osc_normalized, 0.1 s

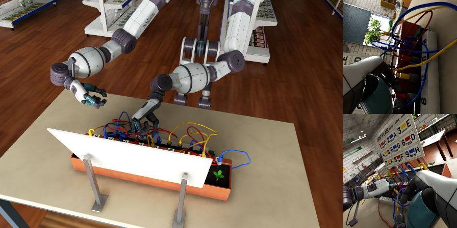R 772 -354 148, -31 85 -42, 94 35 0, 13, tips 24 35 134, 26 81 135, 9 54 93. L 900 -119 75, 57 38 -73, -68 71 -15, 1, tips 22 -40 133, 28 -65 136, 8 -56 78. Base. Camera 1589 101 861, -74 -13 -66, -21 98 4

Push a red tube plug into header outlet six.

[0.000, 0.000, 0.000, 0.000, 0.000, 0.000, 0.79, 0.000, 0.000, 0.000, 0.000, 0.000, 0.000, 0.000, 0.000, 0.000, 0.002, 0.000, -0.012, 0.004, -0.020, 0.000, 0.99, 0.000, 0.000, 0.000, 0.000, 0.000, 0.000, 0.000, 0.000, 0.000, 0.000, 0.000, 0.000]
